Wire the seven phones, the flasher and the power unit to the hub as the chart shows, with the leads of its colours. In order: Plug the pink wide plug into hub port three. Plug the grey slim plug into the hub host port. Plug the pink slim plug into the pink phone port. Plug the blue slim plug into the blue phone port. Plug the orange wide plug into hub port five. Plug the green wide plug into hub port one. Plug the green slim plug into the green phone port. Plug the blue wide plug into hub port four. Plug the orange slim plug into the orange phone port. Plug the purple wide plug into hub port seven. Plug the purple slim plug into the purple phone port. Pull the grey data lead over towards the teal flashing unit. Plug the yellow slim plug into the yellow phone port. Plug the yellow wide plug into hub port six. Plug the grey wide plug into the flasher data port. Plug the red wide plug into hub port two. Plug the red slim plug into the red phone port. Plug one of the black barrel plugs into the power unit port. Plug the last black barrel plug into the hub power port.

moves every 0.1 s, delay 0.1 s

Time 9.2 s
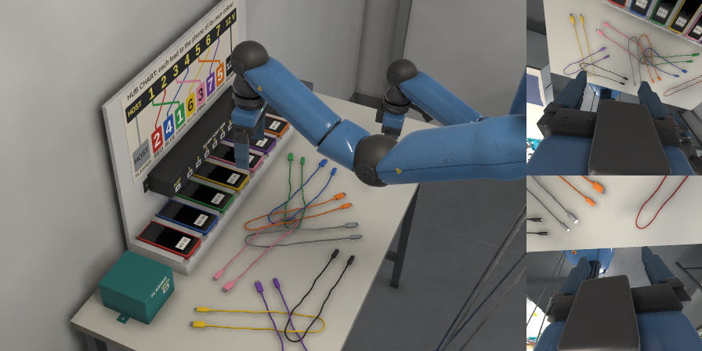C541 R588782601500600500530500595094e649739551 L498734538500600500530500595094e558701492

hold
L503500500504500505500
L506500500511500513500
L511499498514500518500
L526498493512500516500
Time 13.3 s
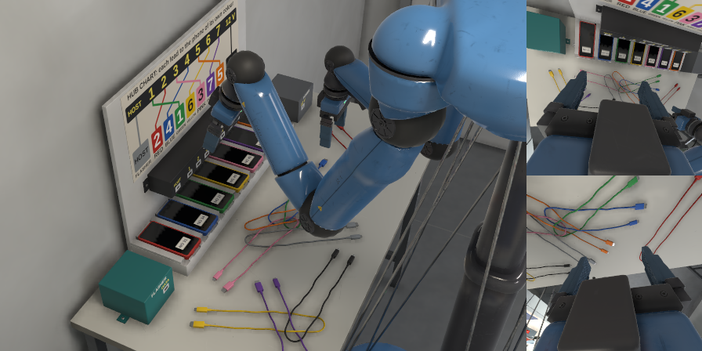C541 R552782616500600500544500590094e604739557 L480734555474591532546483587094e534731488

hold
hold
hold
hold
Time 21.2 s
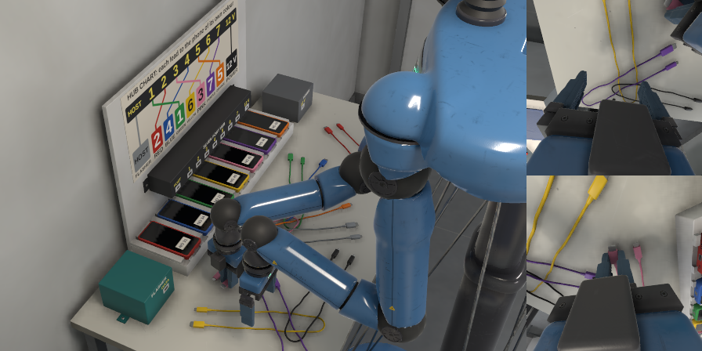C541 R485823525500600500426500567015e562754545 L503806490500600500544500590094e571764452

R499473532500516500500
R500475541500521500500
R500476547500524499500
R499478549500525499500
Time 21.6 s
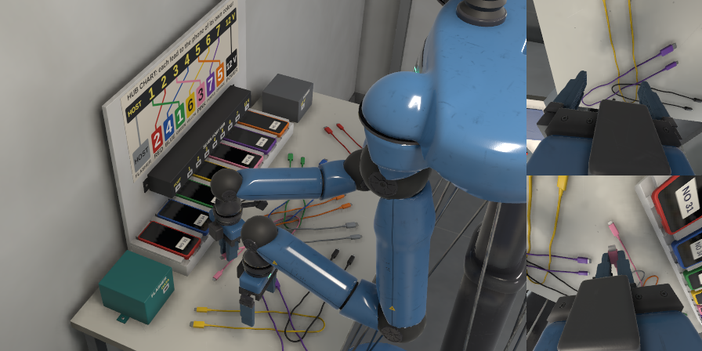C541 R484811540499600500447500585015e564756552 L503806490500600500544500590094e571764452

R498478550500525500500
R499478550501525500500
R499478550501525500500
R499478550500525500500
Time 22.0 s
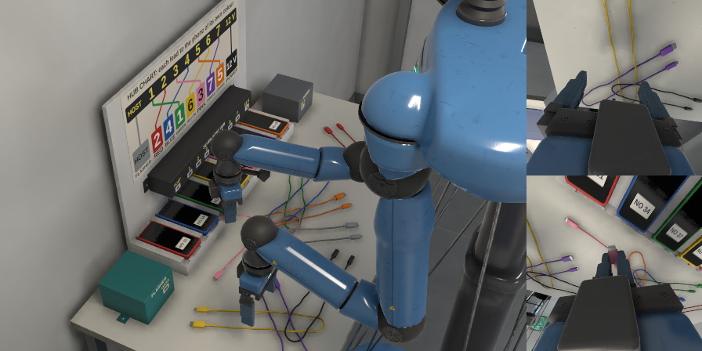C541 R484803560500600500479500598015e563756558 L503806490500600500544500590094e571764452

R499478550500525500500
R499478549501525500500
R499479548501525499500
R496484543500521499500
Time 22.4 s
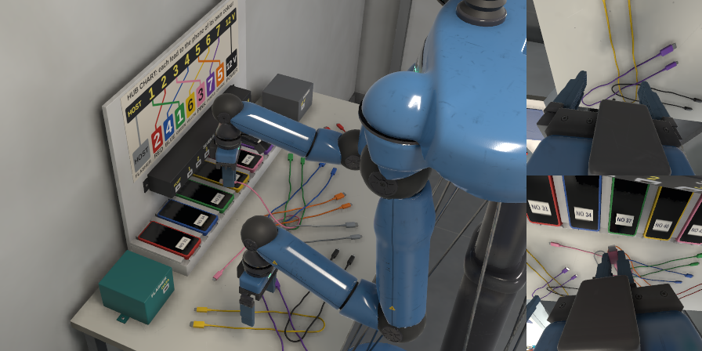C541 R483792585500600500523500597015e558752568 L503806490500600500544500590094e571764452

R492491536500516500500
R488500526501510500500
R486507516501504500500
R487508508500501501500
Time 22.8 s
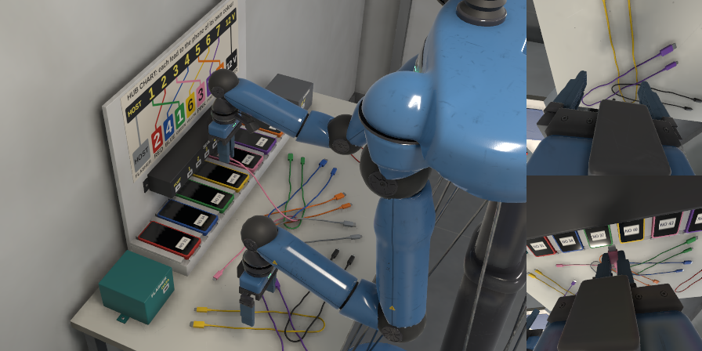C541 R479789599501600500543500590015e552747574 L503806490500600500544500590094e571764452

R491506504
R496503501
R499500500
hold
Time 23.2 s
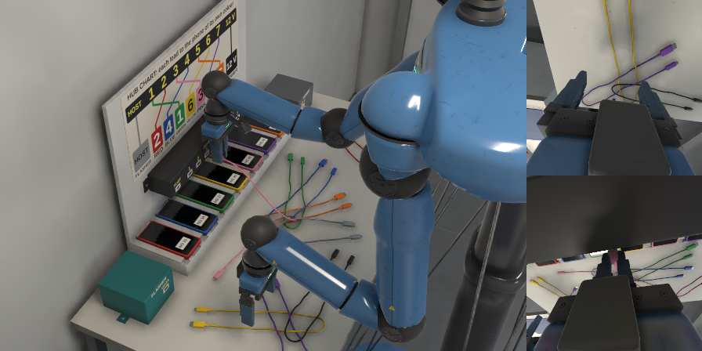C541 R476792601500600500543500590015e550745575 L503806490500600500544500590094e571764452

hold
R497499501
R493499503
R491499504
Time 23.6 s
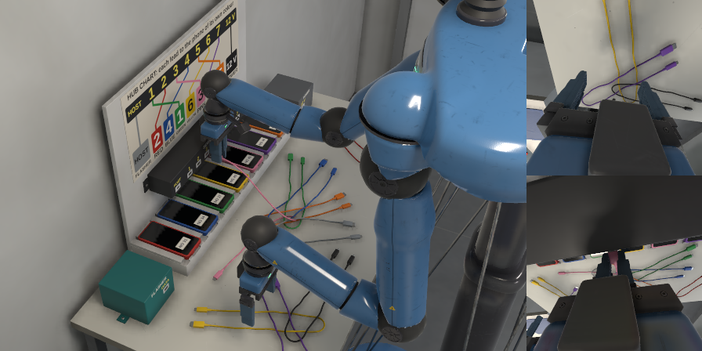C541 R474792602500600500543500590015e549744576 L503806490500600500544500590094e571764452

R491500504
R492499504
R493499504501500501500
R493500504
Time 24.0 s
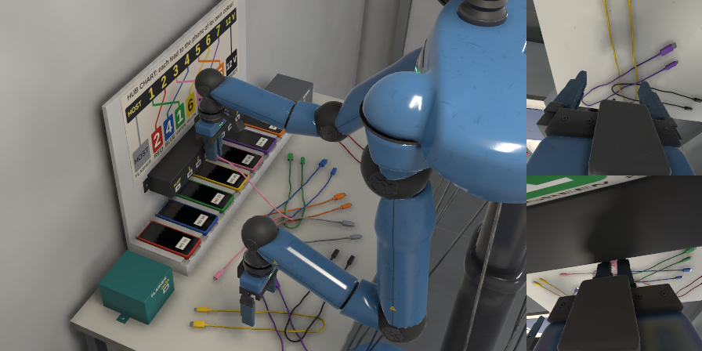C541 R472792603501600500543500590015e546741577 L503806489500600500544500590094e571764452

hold
hold
R491500504501500503500
R489500505502500504500
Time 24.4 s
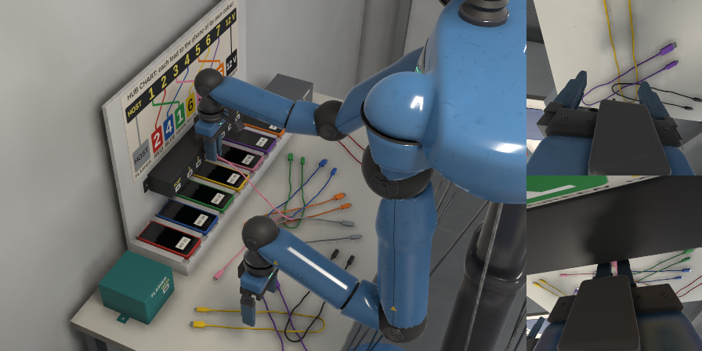C541 R472792603501600500543500590015e546741577 L503806489500600500544500590094e571764452

R487500506502500505500
R488500506
R488500506502500504500
R489500506
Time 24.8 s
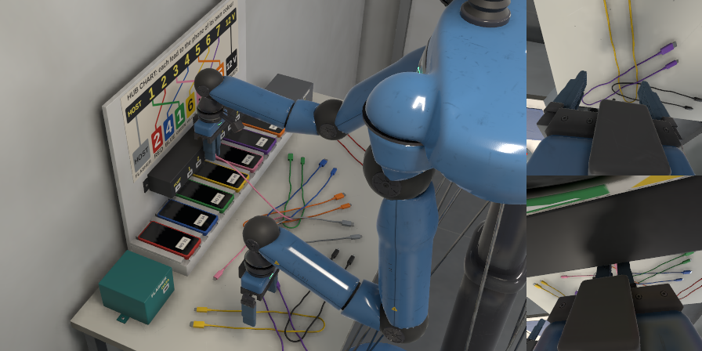C541 R471792603499600501543500590015e545741577 L504806489499600500544500590094e571764452

R495500503501500501500
R500499500499500499500
R501499499
hold
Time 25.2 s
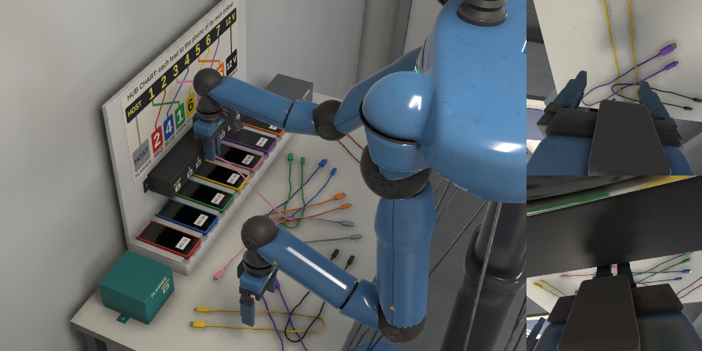C541 R471792603500600500543500590015e546741577 L503806490500600500544500590094e571764452

hold
hold
R500499500500500500512
hold
hold
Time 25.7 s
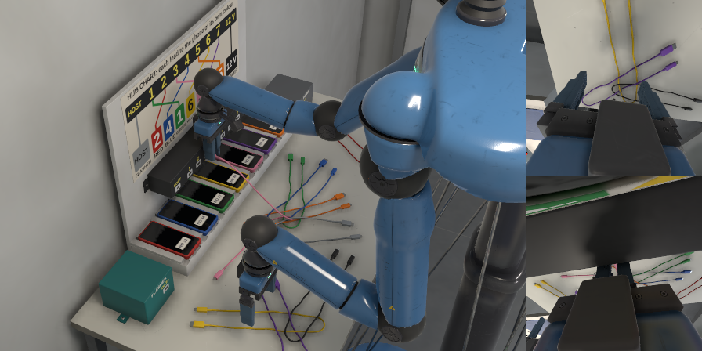C541 R471792603500600500543500590015e546741577 L503806490500600500544500590094e571764452

hold
hold
hold
R501500500
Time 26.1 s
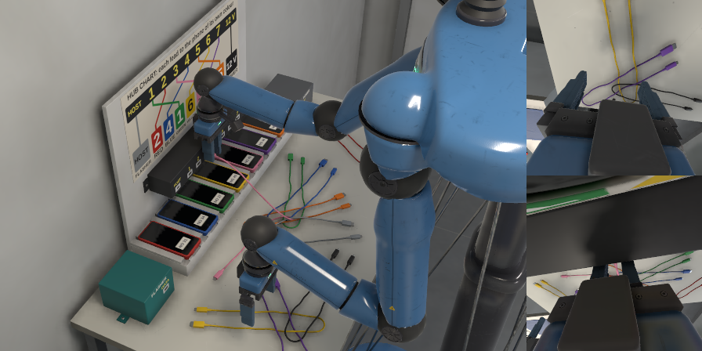C541 R471791603500600500543500590027e546741577 L503806490500600500544500590094e571764452

R502497499
R504493498
R511489495500502500500
R519487491500506500500
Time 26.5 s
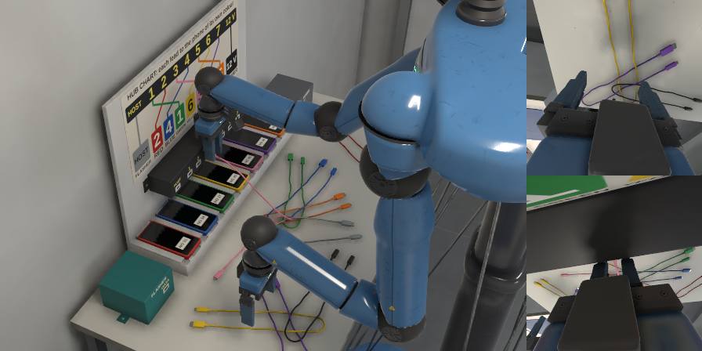C541 R472790603500600500543500590027e547742577 L503806490500600500544500590094e571764452

R529494487500515500500
R537502485500524500500
R542510484500531503500
R543514483501535506500
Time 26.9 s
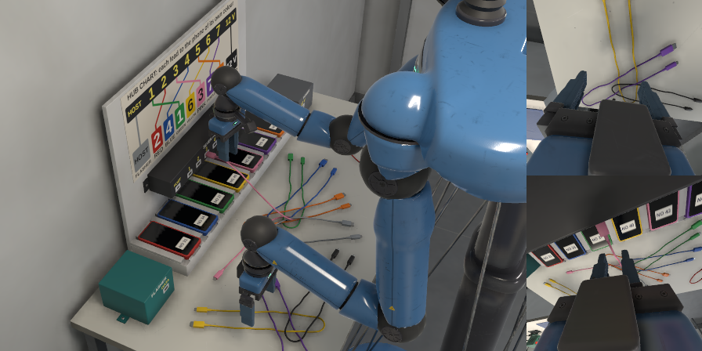C541 R484787598499600500562500578027e557751573 L503806490500600500544500590094e571764452

R544515482500536505500
R545515482498536502500
R545515483497536501500
R544515483497536500500
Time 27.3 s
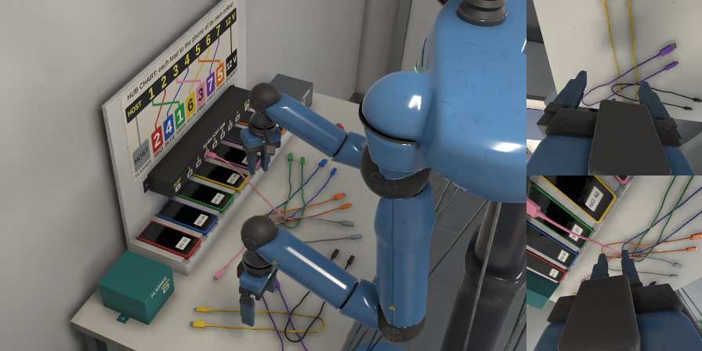C541 R506794589493600502596506528027e585763563 L503806490500600500544500590094e571764452

R544516482497536500500
R545516482498536500500
R546515483497536496500
R546515482496536494500
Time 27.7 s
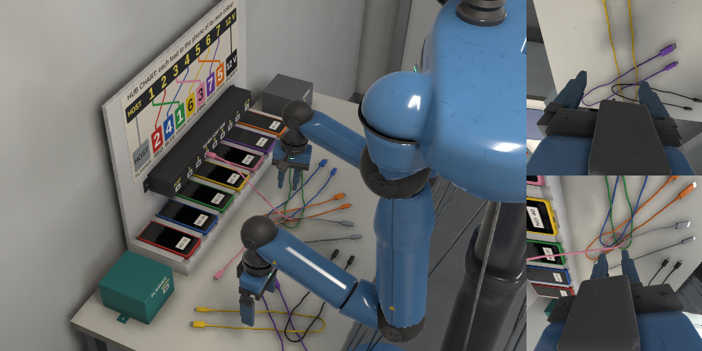C541 R524801582493600502598507479027e601766558 L503806490500600500544500590094e571764452

R545515482497536495500
R545515482499537498500
R545515483500537500500
R545515483500536500500
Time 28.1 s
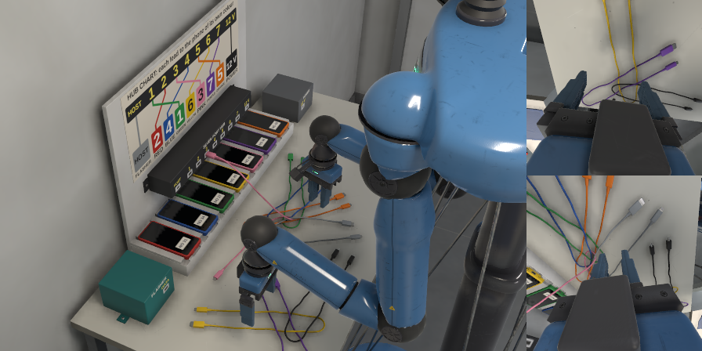C541 R547808573500600500566500425027e625763550 L503806490500600500544500590094e571764452

R543514483500535500500
R539513484500532500500
R529510489500524500500
R519506493500515499500
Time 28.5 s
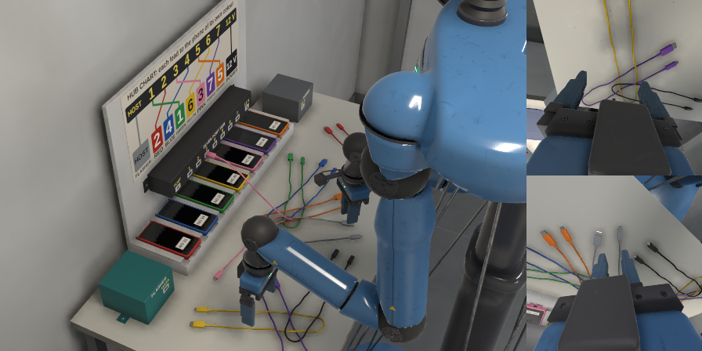C541 R565814566500600500521500402027e644756546 L503806490500600500544500590094e571764452

R509503496500507499500
R502501499500502500500
hold
hold
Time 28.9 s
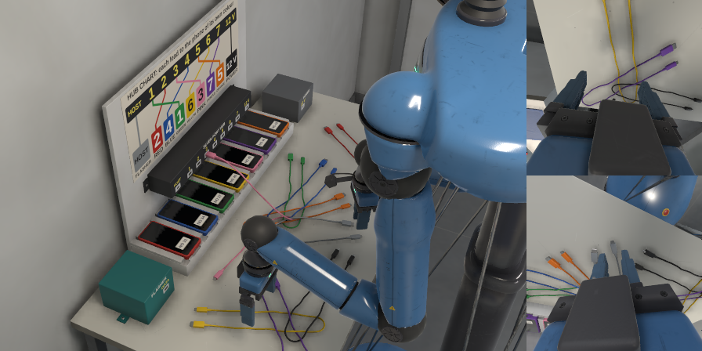C541 R569815565500600500511500401027e646755546 L503806490500600500544500590094e571764452

R498504500
R496511500500499500500
R494518500500498500500
R492523500500498500500
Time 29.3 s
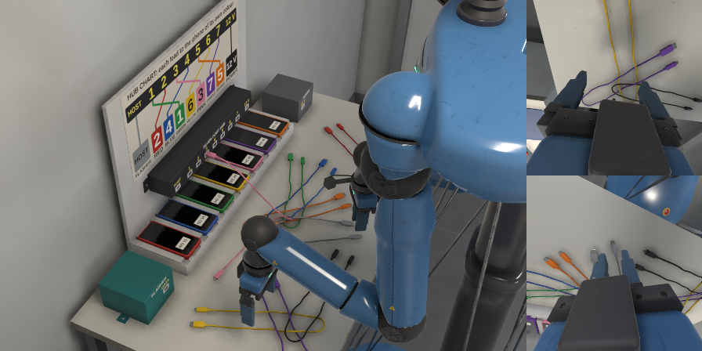C541 R568819565500600500513500401027e645756547 L503806490500600500544500590094e571764452

R494522500
R497518500500499500500
R499512500
R500507500
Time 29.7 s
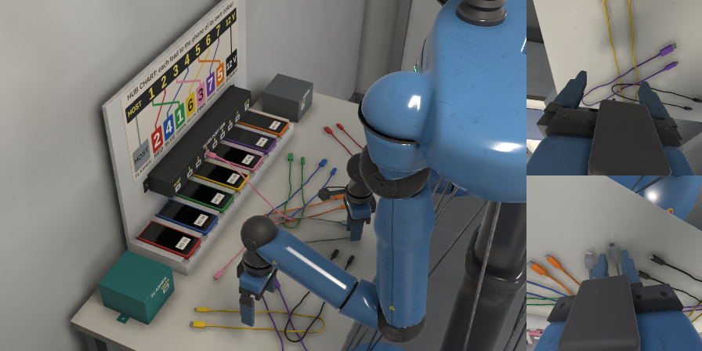C541 R565828565501600500515500401027e642757548 L503806490500600500544500590094e571764452

hold
hold
R500500500500500500473
hold
hold
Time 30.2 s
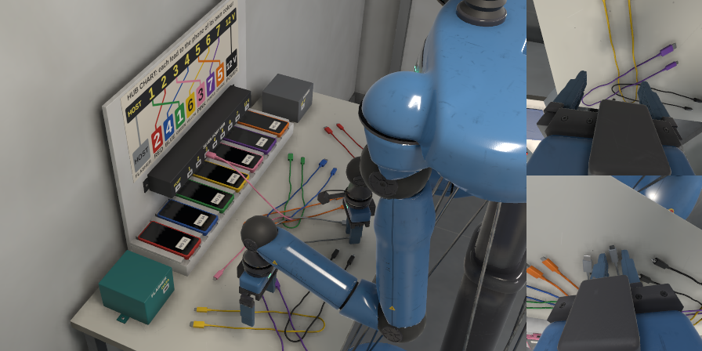C541 R565829565500600500515500401027e642757548 L503806490500600500544500590094e571764452

hold
hold
hold
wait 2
R500495499
